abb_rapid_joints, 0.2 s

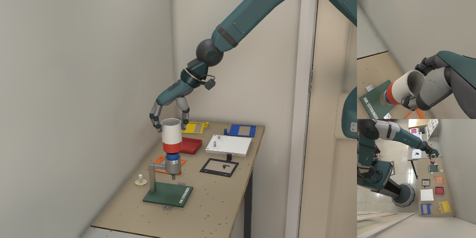R joints -34 36 98 9 0, 571 363 237, 0 0 -100, 83 56 0, 51, tips 16 14 124, 24 80 125, 7 80 125. Torso joints 776. Camera -66 1324 743, 50 -78 -39, -85 -52 -4
MoveAbsJ [-34.0,36.0,97.6,9.2,0.0], vmax, fine, tool0;
g_MoveTo 51.2;
Set_thumb [15.5,14.0,124.2];
Set_index [24.3,80.4,125.2];
Set_middle [6.5,80.0,125.4];
Set_torso [775.9];

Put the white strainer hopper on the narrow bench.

MoveAbsJ [-34.9,32.4,100.0,10.5,0.2], vmax, fine, tool0;
g_MoveTo 36.2;
Set_thumb [16.4,30.6,121.6];
Set_index [23.6,72.1,124.3];
Set_middle [6.4,70.6,123.5];
